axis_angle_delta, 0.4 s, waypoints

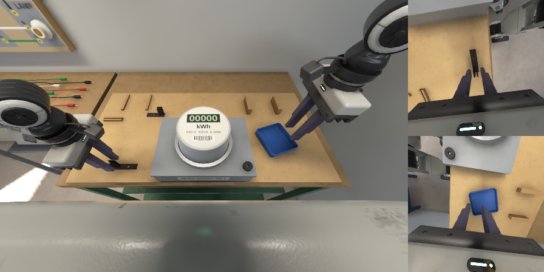R 373 -267 141, 1 0 -100, 100 -1 1, 35. L 305 301 54, 0 0 -100, -100 -1 0, 28. Base. Head 0 57. Camera 140 0 474, 54 0 -84, 0 -100 0

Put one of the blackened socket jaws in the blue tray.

right position: 0.0 0.0 0.0
left position: 0.1 0.0 -1.8; rotation: -0.60 -0.74 0.31 0.5
base: 0.0 0.0 0.0
head: 0.0 -0.1
